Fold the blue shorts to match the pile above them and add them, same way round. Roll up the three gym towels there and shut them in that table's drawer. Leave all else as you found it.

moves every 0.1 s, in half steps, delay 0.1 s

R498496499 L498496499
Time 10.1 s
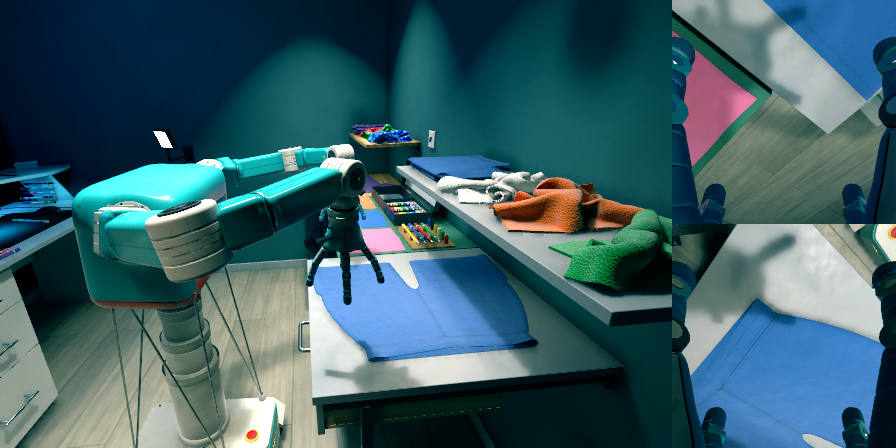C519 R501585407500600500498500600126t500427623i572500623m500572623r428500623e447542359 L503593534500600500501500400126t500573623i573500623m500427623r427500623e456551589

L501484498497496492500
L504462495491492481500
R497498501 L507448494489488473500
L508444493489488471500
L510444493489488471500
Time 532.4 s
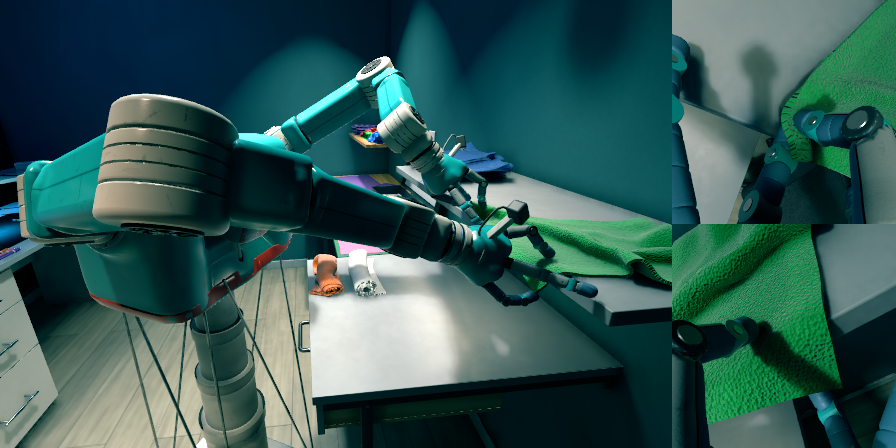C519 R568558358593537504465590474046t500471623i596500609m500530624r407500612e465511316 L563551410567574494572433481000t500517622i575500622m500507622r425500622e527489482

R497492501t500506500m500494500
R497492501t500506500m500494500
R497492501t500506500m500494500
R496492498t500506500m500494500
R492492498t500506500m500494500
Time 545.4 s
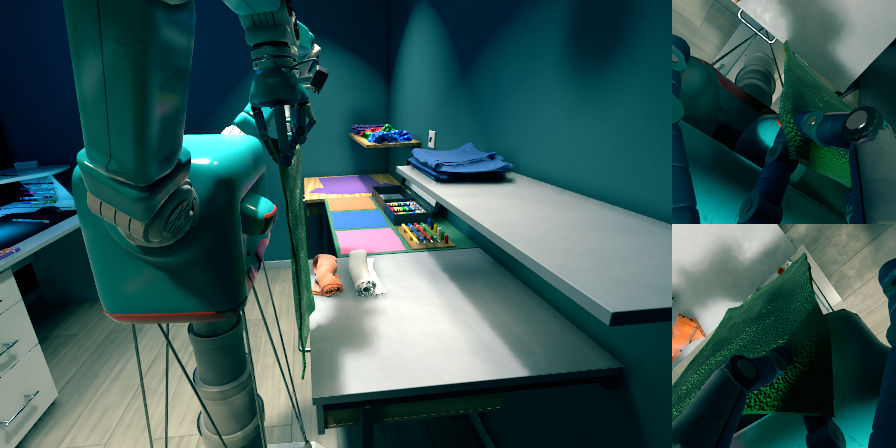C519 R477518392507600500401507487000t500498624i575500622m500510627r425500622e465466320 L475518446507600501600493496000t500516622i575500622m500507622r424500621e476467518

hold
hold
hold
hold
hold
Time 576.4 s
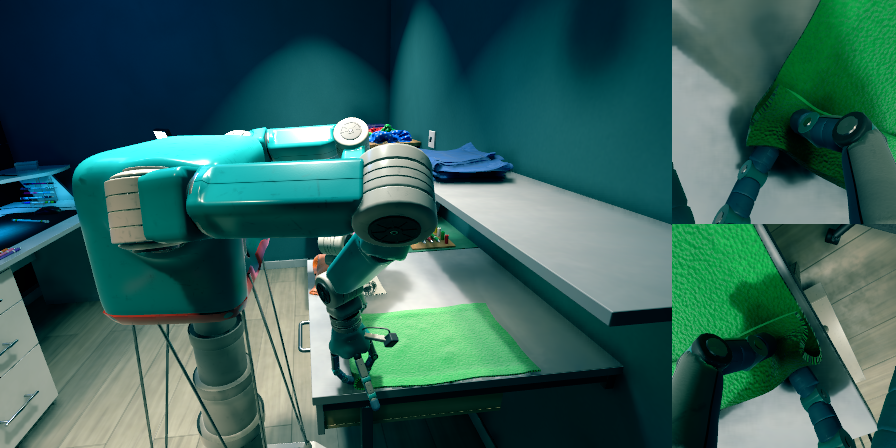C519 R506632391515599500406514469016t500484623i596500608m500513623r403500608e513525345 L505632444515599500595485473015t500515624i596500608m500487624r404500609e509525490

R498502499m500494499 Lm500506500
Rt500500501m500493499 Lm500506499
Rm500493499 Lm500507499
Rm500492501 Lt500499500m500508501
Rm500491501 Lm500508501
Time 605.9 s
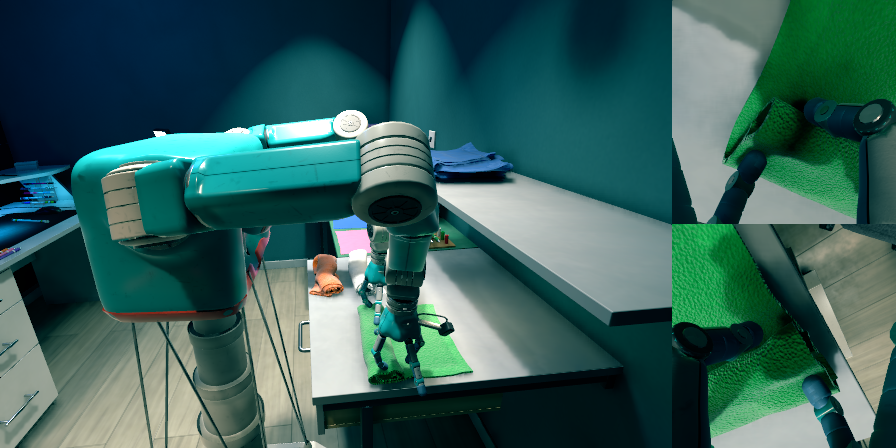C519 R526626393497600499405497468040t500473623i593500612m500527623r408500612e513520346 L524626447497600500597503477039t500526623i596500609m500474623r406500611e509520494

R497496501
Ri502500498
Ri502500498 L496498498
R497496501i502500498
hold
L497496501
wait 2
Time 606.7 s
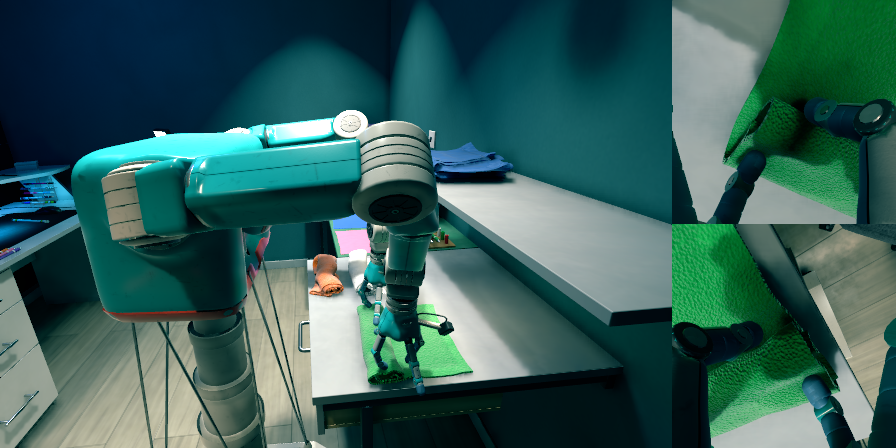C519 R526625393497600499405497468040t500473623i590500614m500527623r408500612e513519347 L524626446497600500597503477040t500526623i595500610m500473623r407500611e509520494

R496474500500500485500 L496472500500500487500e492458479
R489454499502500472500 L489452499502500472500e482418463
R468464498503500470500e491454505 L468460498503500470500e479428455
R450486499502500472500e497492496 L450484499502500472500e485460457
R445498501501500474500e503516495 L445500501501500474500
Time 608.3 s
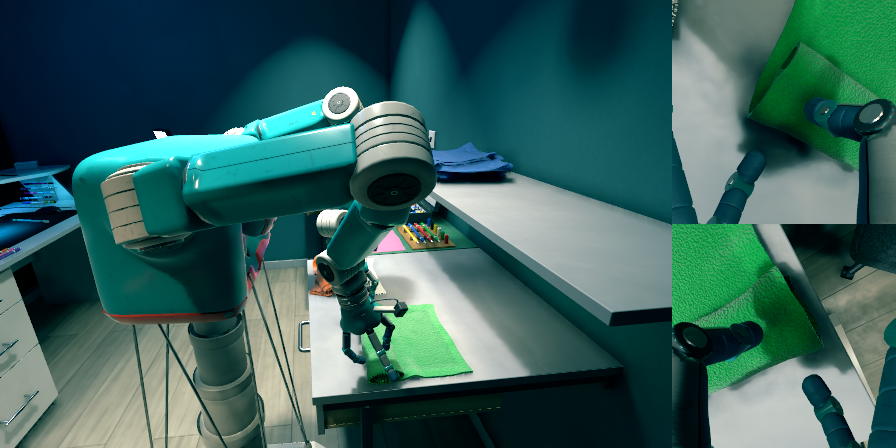C519 R514619394529596501410528468040t500473623i590500614m500527623r408500612e512514347 L512619446529596501593472477040t500526623i595500610m500473623r407500611e504505481

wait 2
R498508499501502498500t500497500m500502500 L501508498499502497500t500503500m500497500
R498516499502502496500 L503516499498504495500
R500520500503500495500t500498500 L504520497501504494500
R500522500 L504522497
R502522501 L505522498501502498500e504524491
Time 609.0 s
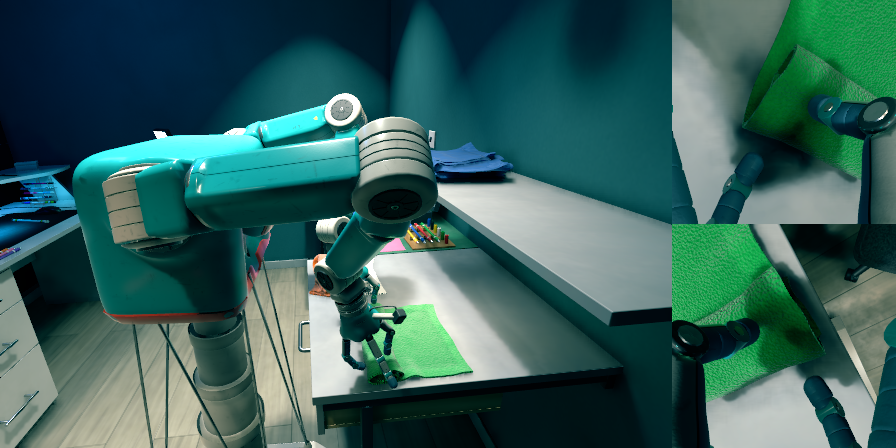C519 R514623394532595502410531469045t500471623i590500614m500529623r408500612e513518346 L513623446532595501592469474045t500529623i595500610m500471623r407500611e506509481

R506524501499500502500 L506524501499502502500e503520493
R506526501498500504500 L506524501498500504500
R505524498500500504500 L506524501500500504500
R503512499 L504512500
L500502500
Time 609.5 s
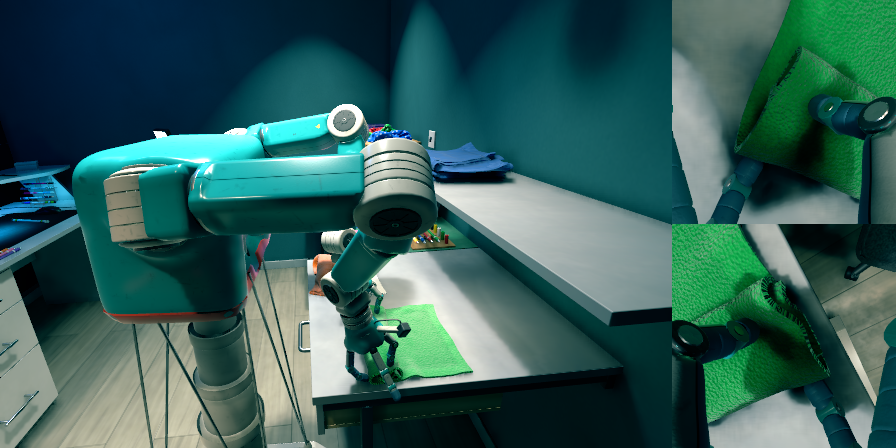C519 R516630393529596502409529469045t500471623i590500614m500529623r408500612e514524348 L515630446530595500592471474045t500529623i595500610m500471623r407500611e507515480

hold
hold
Rt500504500i506500495m500497500 Lt500495500i501500499m500504500r497500497
Rt500505500m500496500
Rt500505500m500496500 Lt500494500m500504500
R500500500t500505500i503500497m500496500 Lt500494499m500504500
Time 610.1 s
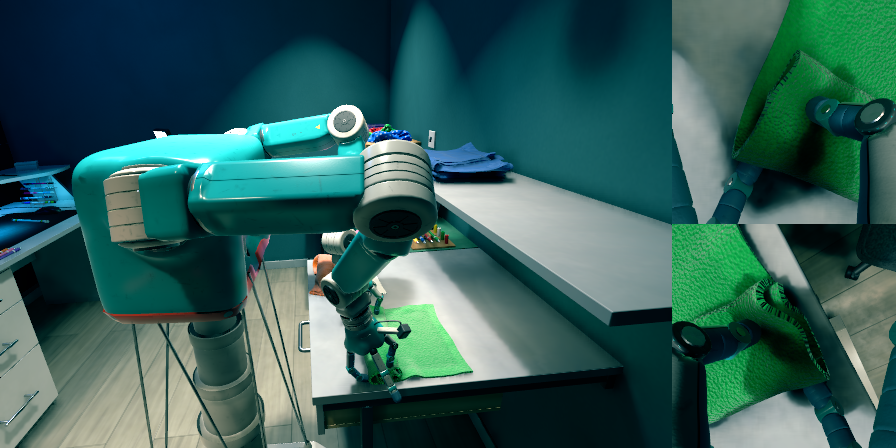C519 R516630393530596502409529469041t500472623i593500611m500527623r408500612e514525347 L515630446530595500592471474040t500526623i595500610m500473623r407500611e507516480

Rt500506500m500496500 Lt500494499m500504500
Rm500496500 L500500500t500494499m500504500
R498500499t500507499m500496500 L500502500t500495500m500505500
Rt500507499m500496500 Lt500495500m500505500
R498502499t500503499m500495500 L499502502t500495500m500505500
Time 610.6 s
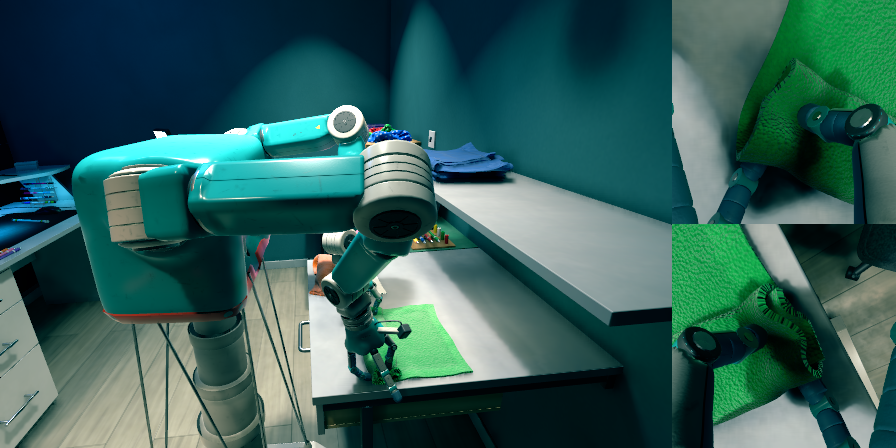C519 R516631394530595502410529469031t500477624i593500611m500522623r408500612e514525348 L515631446530595500592471474029t500520623i595500610m500478623r407500611e507516480

Rt500501499m500495500 Lt500499499m500505500
Rm500495500 Lm500505500
Rm500494500 Lm500506500
Rm500494500 L499502502m500506499
R500502500m500493499 Lm500507499
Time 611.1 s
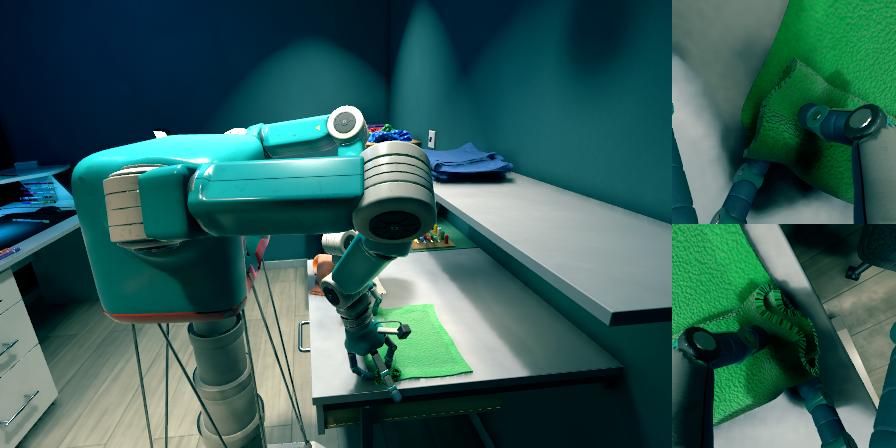C519 R516631394530595502410529469026t500477624i593500611m500517624r408500612e514525348 L515631446530595500592471474025t500521624i595500610m500483624r407500611e507517480

Rt500502500m500493499 Lt500499499m500507499
Rm500492499 Lm500507499
Rt500502499m500493499 L502502501m500507499
R501502498m500493499 Lt500499500m500507499
Rm500492499 Lm500508499
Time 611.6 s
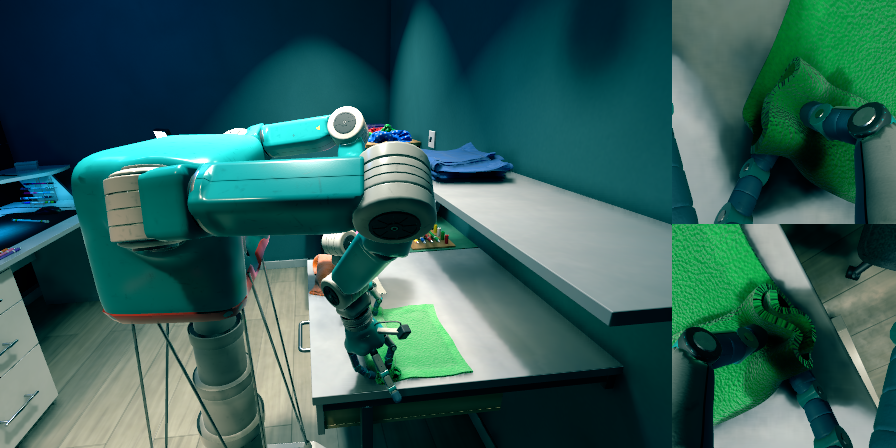C519 R516631394530595502409529469021t500477624i593500611m500511624r408500612e514525348 L515631446530595500592471474021t500523623i595500610m500488624r407500611e507517480

Rm500491501 Lm500505498
Rt500502499m500491500 Lt500486494i500500499m500519488r498500498
Rt500514494i502500498m500480486r497500498 Lt500475487i498500502m500532474r501500500
Rt500525487i499500500m500468470r499500500 Lt500469480i496500504m500536464r503500503
Rt500531481i497500502m500465458r503500502 Li495500504m500532468r504500503
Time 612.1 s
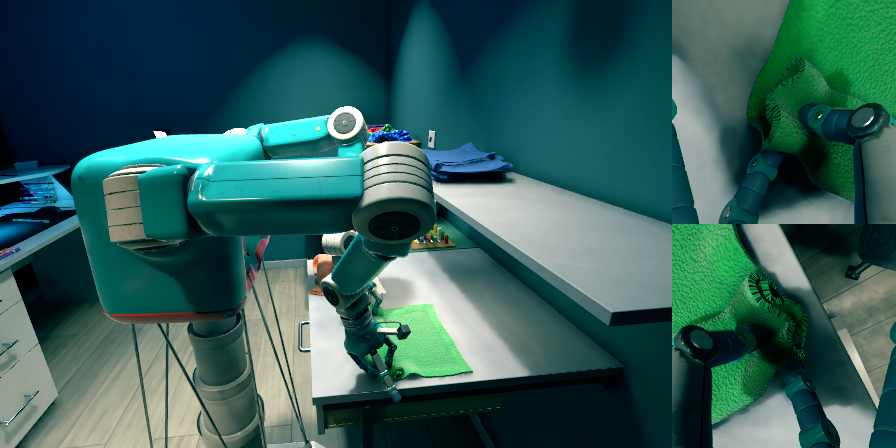C519 R516631394530596502409529469011t500478623i593500612m500502625r407500611e514525348 L515631446530595500592471474010t500521623i593500612m500497621r408500612e507517480

Rt500528482i496500503m500467462r506500505 L499502502t500472482i495500504r504500503
Rt500526483i497500502m500467463r506500504 Li495500503r504500503
Ri498500501r503500502 Lr505500503
R498502499r502500501 Li497500502r504500503
Ri501500499r505500503 Li495500503
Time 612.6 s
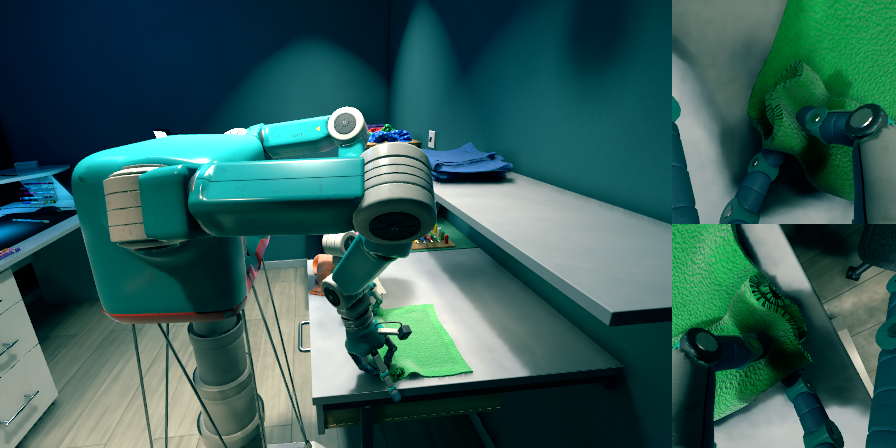C519 R517631394530595502410529469005t500482621i584500618m500500622r414500616e514525348 L515631446530595500592471474008t500519622i585500617m500498620r413500616e507517480

L499502502i494500503r504500502
R499502497r505500503 Li497500502r502500501
Rr504500502 Li497500502
Li497500501r504500502
Rr503500501 Li499500500r505500503
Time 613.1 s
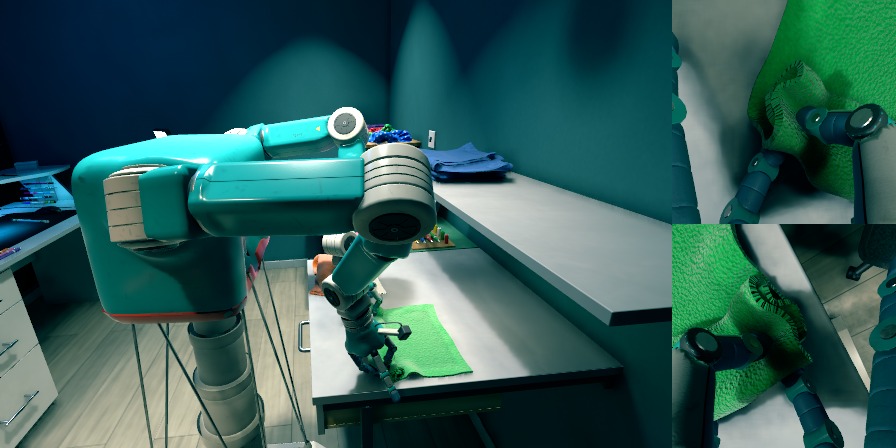C519 R517631394530595502410529469005t500482621i581500620m500500622r420500620e514526348 L515631446530595500592471474008t500519622i580500620m500498620r415500617e507517480

Rr503500501 Li499500500r505500503
Rr503500501 L499504502i498500501r505500503
Rr503500501 Li497500501r504500502
L499502502
hold
Lr502500501
Lr503500501
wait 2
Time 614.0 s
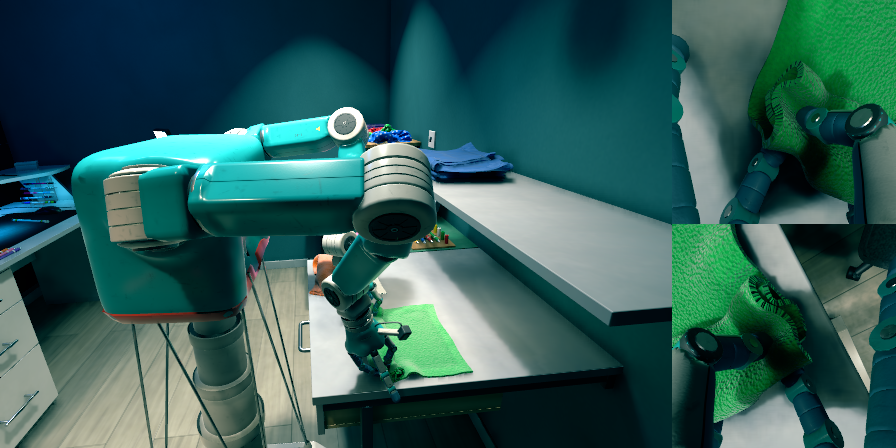C519 R517631394530595502410529469005t500482621i581500620m500500622r425500622e514526348 L515632446530595500592471474008t500519622i575500622m500498620r423500621e507517480

R491490496498500504500 L487488500500496504500r501500501
R481476493497500505500 L474474499499494506500
R476468491497500505500 L469468496501494507500
R473470492497498505500 L467468496502494505500r501500500
R465488495 L461484497500496504500r500500499e495490491
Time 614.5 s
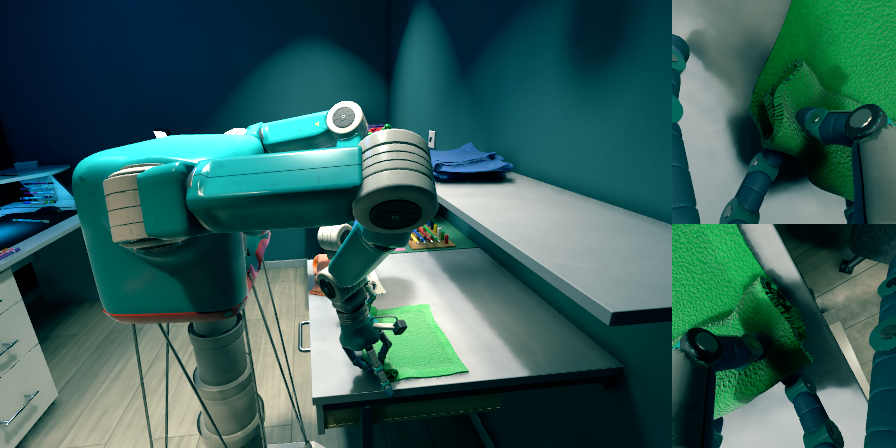C519 R513627392526596501409525468005t500482621i581500620m500500622r425500622e513522347 L510627445526596501594475477008t500519622i575500622m500498620r424500622e506514480

R457506498499500502500 L453506500e500510491
R452514499499500502500 L451516501501500503500r500500499e502526490
R453512500500500504500t500525484 L455514501500500504500r500500501e503522493
R474502499499500513500 L475502502499500513500r500500501
R496492498497500521500 L496490503500498520500
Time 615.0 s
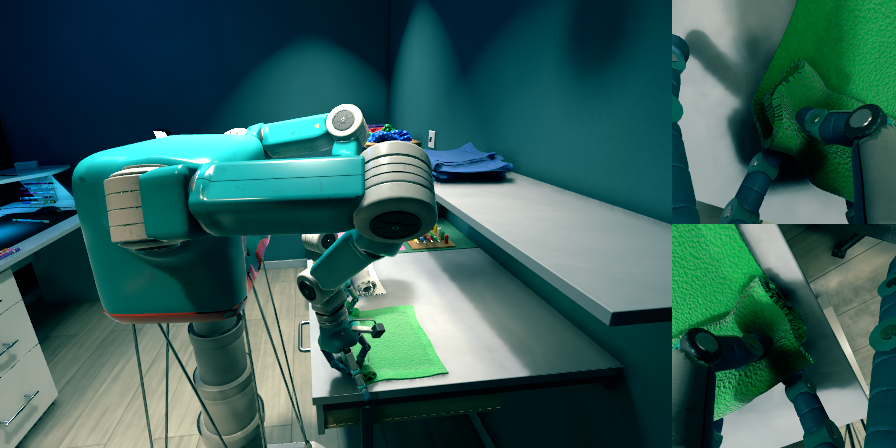C519 R501629392522597501408521467005t500482621i581500620m500500622r425500622e514525348 L498629445522598501595479477008t500519622i575500622m500498620r424500622e506516478

R509484500497500525500 L510484502500498524500r501500500
R512482499498500528500 L514482502499500526500
R516484499497502530500 L519484502497500530500
R522488501498502532500e496490494 L522486501496500531500
R525490503498500532500e498518471 L522490504497500534500
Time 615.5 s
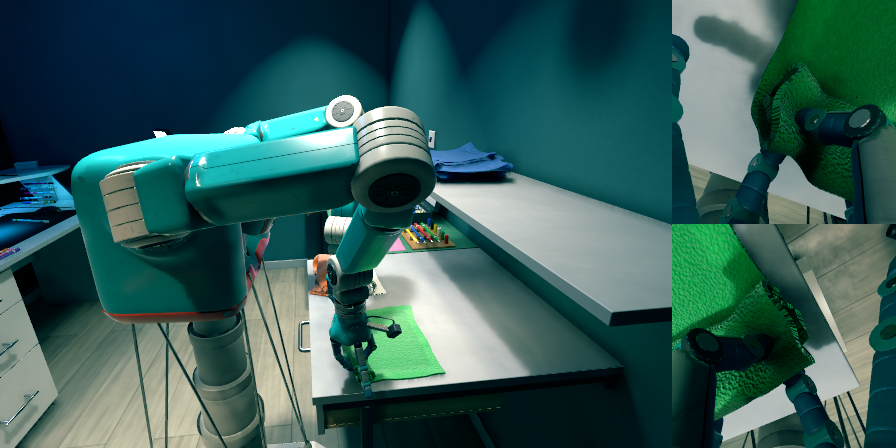C519 R504626392498600498406497467004t500483621i581500620m500501622r425500622e513516350 L501625445498600500598502478008t500518622i575500622m500497621r425500622e506510482

R523490502499500535500 L522490504497500534500
R523492502498500532500 L522492504498498532500
R521496503499500530500 L522498506499498530500m500533467
R521498503499500530500 L522498504499500530500
R523498502497500530500 L522498504497500530500
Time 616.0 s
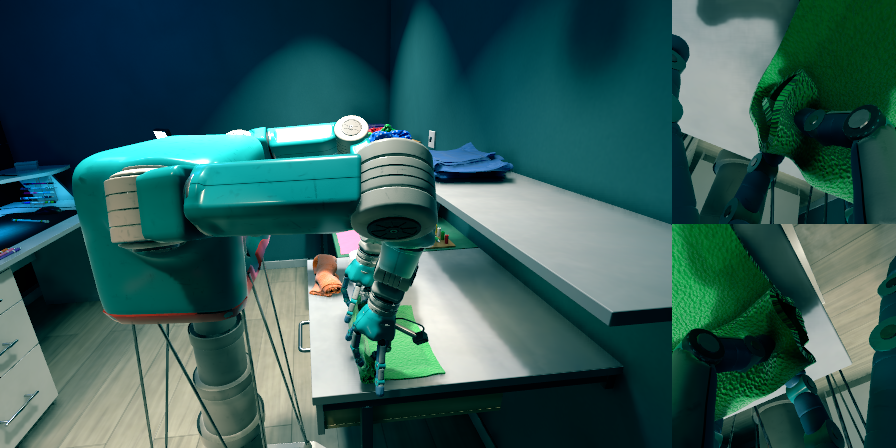C519 R509624393467595497411468468004t500484620i581500620m500501623r425500622e513524343 L506624446467595499592532478008t500517622i575500622m500497622r425500622e509524498

R522502501498500528500 L522502504498500528500t500475483m500533466
R521504503499500526500 L522504504499500526500
R522506501497500525500 L521506503500500524500
R522506501498500523500e504542535 L520508505500500524500
R522510504499500526500 L524510505499500526500
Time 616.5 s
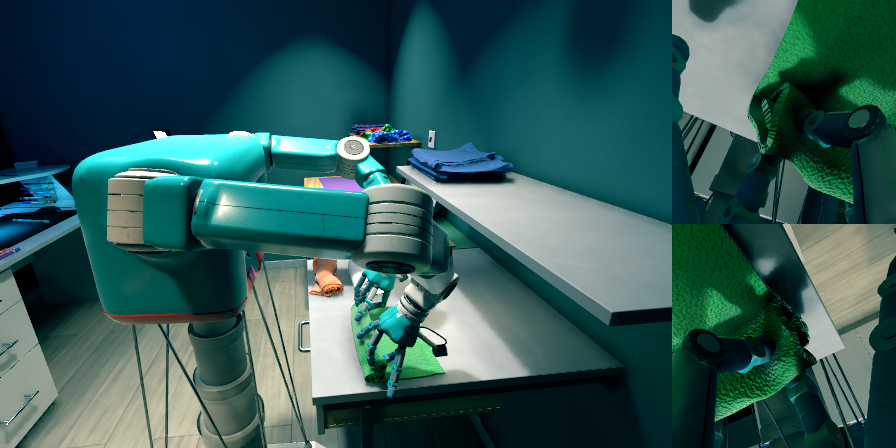C519 R515625394444583496422446468004t500485620i581500620m500502623r425500622e513536347 L512625447444583497581554477007t500517621i575500622m500496622r425500622e509538499

R525512503498500523500 L524512505500500524500
R515508500498500514500t500522486 L514506502500500513500
L504500502500500504500
R498498499500500500500
R498498499
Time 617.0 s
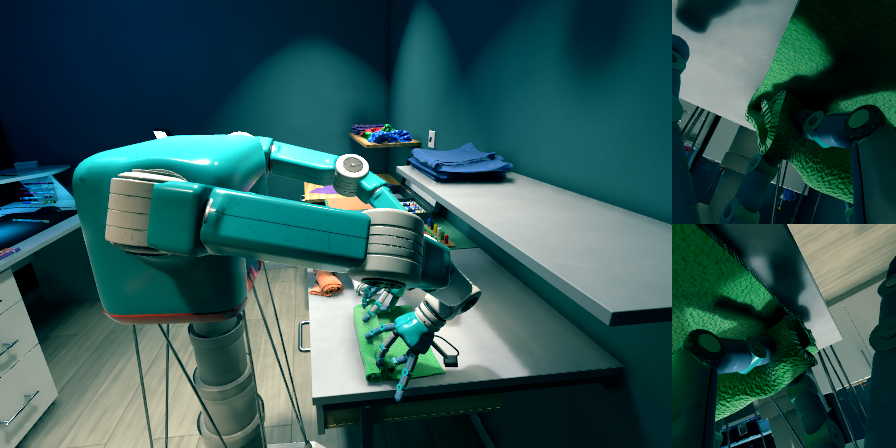C519 R519627394433574495431435469003t500485620i581500620m500502623r425500622e513546355 L516627447432574496572565476007t500517621i575500622m500496622r425500622e508549492

hold
R501496498501500494500t500520487i506500496m500468466r498500500 L502496501501500494500t500478486i501500500m500531470r498500499
R504494497500502485500t500509495m500485485r492500496 L504496500501500483500t500489494i509500496m500514486r491500495
R506494496502502477500t500494502i510500493m500513498r485500492 L507494499503500475500t500504501i514500492m500489499r483500490
R506494496501500474500t500488503i515500488m500524500r488500493 L510494498504500473500t500510502m500478501
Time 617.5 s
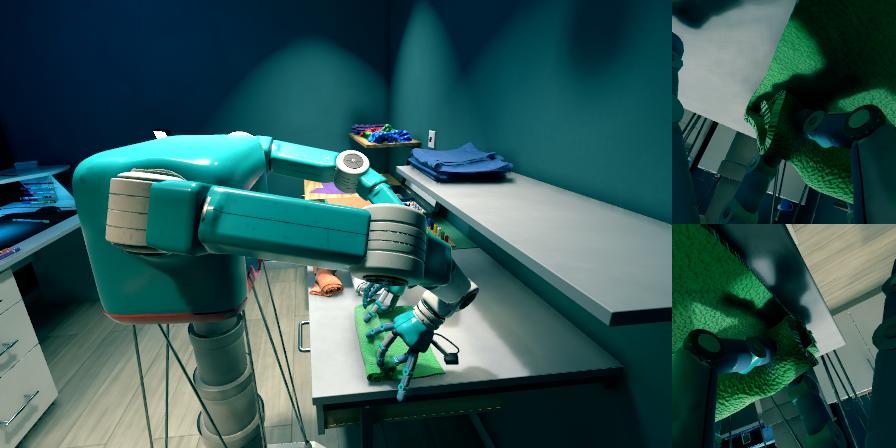C519 R520627394438579496426441469006t500485620i583500619m500504622r420500620e513544353 L517627447438579497577559477009t500517621i581500620m500494622r420500619e508547494

R506494496502502472500t500487504i513500490m500525501r489500492 L512494499503502470500t500511502i511500492m500477501r490500493
R510494498502502468500t500490502m500519501r495500496 L511494501502502468500t500509501i509500493m500480501r493500494
R512494499503500466500t500497501i503500497m500507501r496500496 L510494498502500468500t500503501m500492501
R513494501503500466500t500501500i501500499 L512494499501498465500i504500497m500499501
R511494501503500466500t500503499r495500496 L512494499501500465500t500498500m500503501e501446494
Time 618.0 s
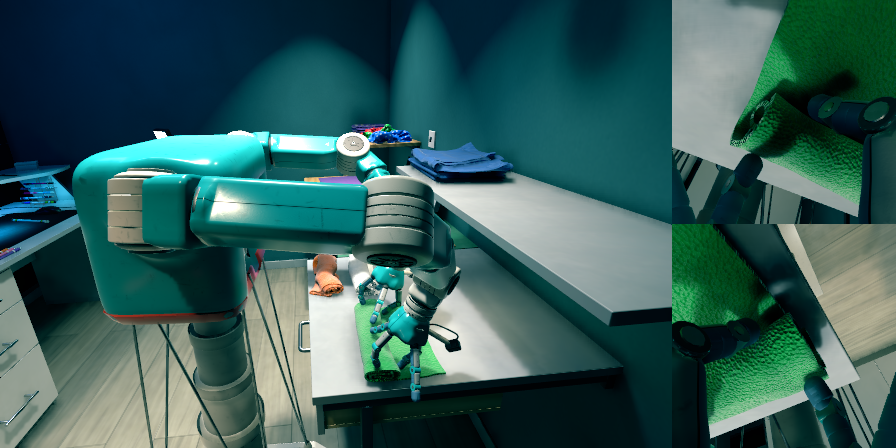C519 R523626394464593498412465468044t500471624i595500609m500529623r409500613e513534346 L521627447464593499591535477046t500529623i595500610m500470623r405500609e510535497

R509492500502500468500t500501499m500499500r496500497 L509492500502500468500e499446488
R509492500502500468500m500499500 L507490499502500468500
R507492499502500468500r497500497 L506490501501500470500
R504492500501500474500e499462513 L504492500500500476500
L501496498500500487500
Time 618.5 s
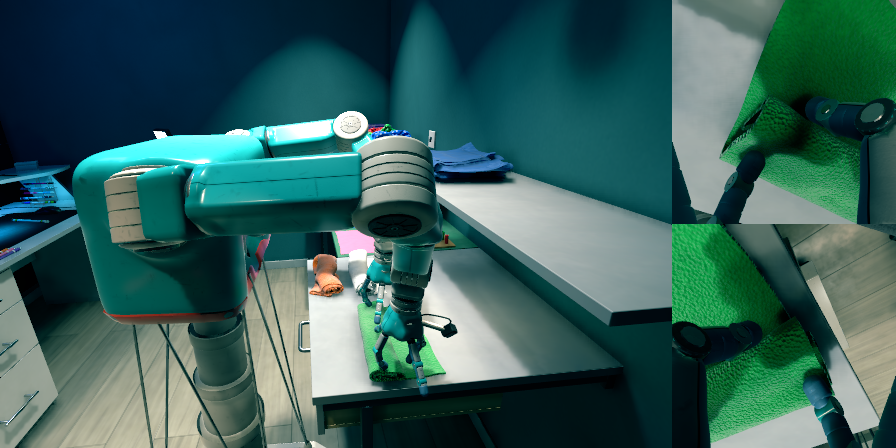C519 R527625394494600500405494468042t500473623i596500609m500528623r405500610e513523344 L524625447494600500597506477041t500527623i596500608m500473624r404500608e509521494

L500496500
R500498500
hold
hold
R496470500500500485500 L494472499501500487500
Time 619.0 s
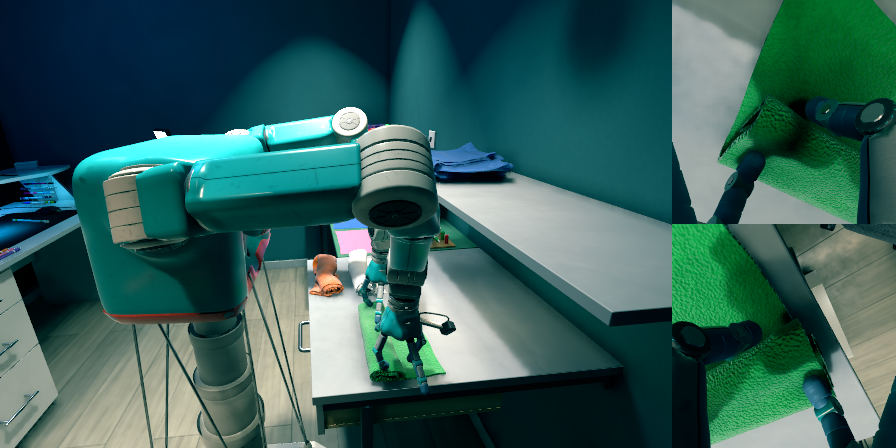C519 R527625394496600500405496468042t500473623i596500609m500528623r404500608e513520346 L525625447497600500597503477041t500527623i596500608m500473624r404500608e509518493

R487448499500500471500 L487450499503500475500
R465460499500500467500 L466458497503500470500e475424449
R448486498501500470500 L447484500503500470500e477452445
R443498500501500470500 L439500502503500470500e486480458
R446498501503500470500 L445500501502500472500e499508479
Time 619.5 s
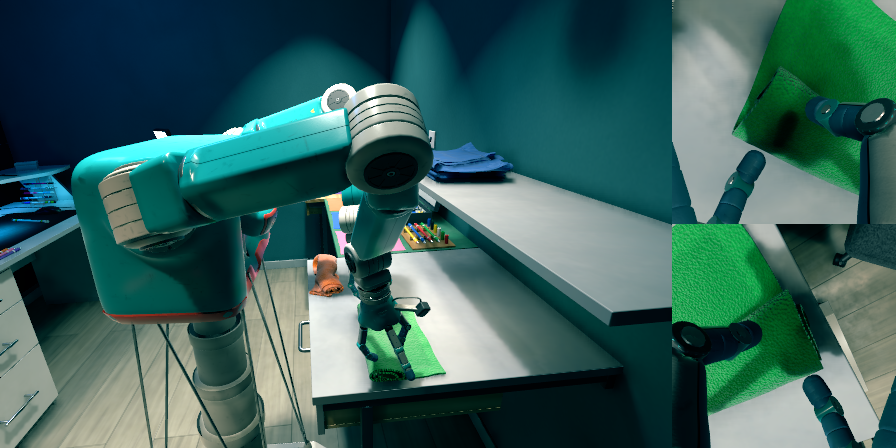C519 R520618393521598500408520468042t500473623i596500609m500528623r404500608e511510348 L517618447521598502595480477041t500527623i596500608m500473623r404500608e504503483

R465496504503500479500 L467496496499500479500
hold
hold
R500498500 L500498500
Rt500497500m500503500 Lt500503500m500497500
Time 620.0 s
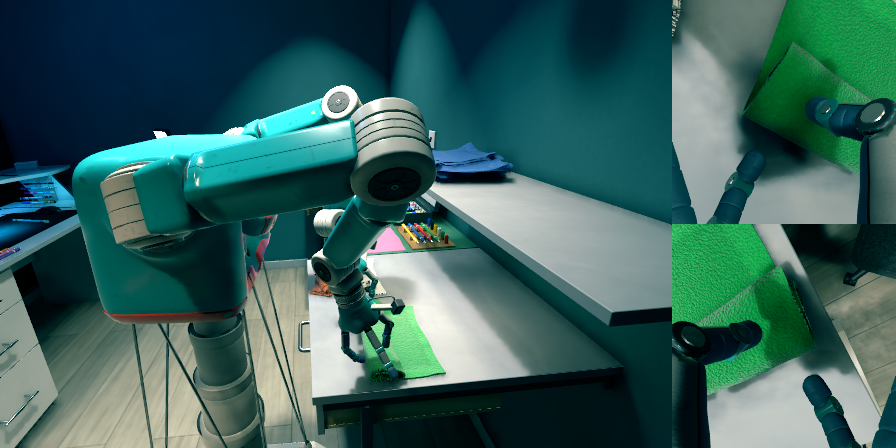C519 R514618394533594501411532468042t500473623i596500609m500528623r404500608e512513348 L512618447532595502592469477041t500527623i596500608m500473623r404500608e504505480

R499508502501500498500 L499508502501500498500
R501518503503500495500 L502518501500502496500
R503524504501500494500 L504524502499502493500
R502524505501500494500 L504524502501502494500
R503524504501500498500 L504524502e504524491
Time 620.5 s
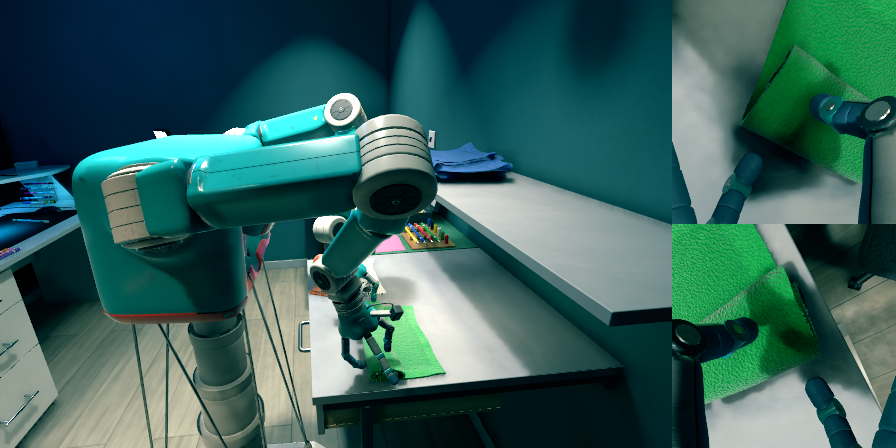C519 R515623395536593502412535468047t500470623i596500609m500530623r404500608e513518349 L512623447536593501591466476047t500530623i596500608m500470624r404500608e505509480

R506524501501500503500 L507524499499502502500
R509524500500500504500 L507524499498500504500
R506524501500500504500 L506522501500500504500
R503514499 L504512502
R501502498 L500502500
